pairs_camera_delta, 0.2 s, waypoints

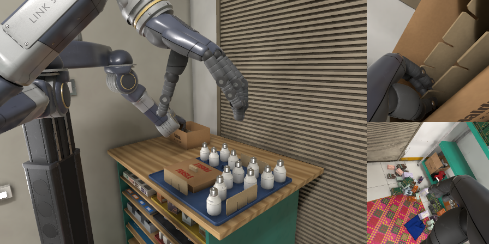R 24 -19 369, 4 97 25, 98 2 -22, 96, tips 15 -12 123, 21 106 124, 4 106 125, -13 107 122, -28 104 102. L -24 67 1572, -5 84 55, -87 23 -43, 1, tips 15 -39 124, 24 -55 125, 6 -55 125, -10 -43 56, -22 -42 51. Base. Camera 510, -4 -97 -25

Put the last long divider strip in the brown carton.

R: position x=+0 y=+0 z=+0 rotation rx=+0.0 ry=+0.0 rz=-0.1 | L: position x=+0 y=+0 z=+0 rotation rx=-0.2 ry=+0.0 rz=+0.0 grip=+4 thumb thumb_x=+0 thumb_y=+1 thumb_z=+0 index index_x=+0 index_y=-2 index_z=+0 middle middle_x=+0 middle_y=-2 middle_z=+0 ring ring_x=+0 ring_y=+1 ring_z=+0 little little_x=+0 little_y=+0 little_z=+0 | base forward=+0 left=+0 turn_left=+0.0
